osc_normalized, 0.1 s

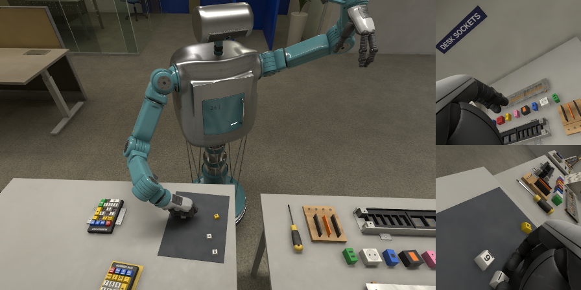R 455 -289 13, 0 -1 -100, 35 94 -1, 9, tips 17 29 107, 17 65 108, 6 43 74. L 397 320 530, 0 0 -100, -100 0 0, 96, tips 15 12 123, 21 -106 124, 4 -106 125. Base. Camera 939 -332 819, -69 26 -68, 35 94 0

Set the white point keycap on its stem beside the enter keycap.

[0.002, 0.000, -0.009, 0.000, 0.000, 0.000, 0.91, 0.000, 0.016, 0.000, 0.004, -0.018, 0.000, 0.000, 0.000, 0.000, 0.000, 0.000, 0.000, 0.000, 0.000, 0.000, -1.00, 0.000, 0.000, 0.000, 0.000, 0.000, 0.000, 0.000, 0.000, 0.000, 0.000, 0.000, 0.000]
